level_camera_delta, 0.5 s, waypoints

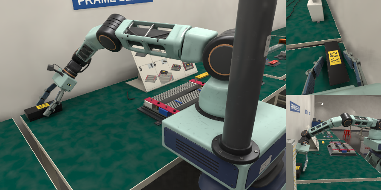R -467 466 903, -64 69 -34, -62 -20 76, 78. Base. Camera 1302, -2 43 90, 100 5 0

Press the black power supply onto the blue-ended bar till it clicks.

R500479500500500500502 B500500500
